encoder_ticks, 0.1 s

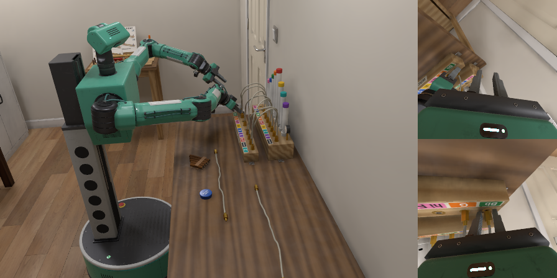R joints 83 -15 -100 62 44 -60 75, 680 282 67, 66 25 -71, -34 94 1, 24. L joints 119 78 -121 122 55 -57 11, 600 419 194, 71 6 -70, 48 68 55, 26. Torso joints 528. Base. Camera 449 -1537 921, 2 87 -49, 100 -6 -6
2989,1873,907,2757,2544,1367,2903,24,3400,2935,670,3437,2669,1404,2169,26,528,0,0,2048

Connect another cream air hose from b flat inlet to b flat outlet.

2991,1873,907,2756,2547,1368,2902,30,3400,2935,670,3438,2667,1404,2170,26,528,0,0,2048
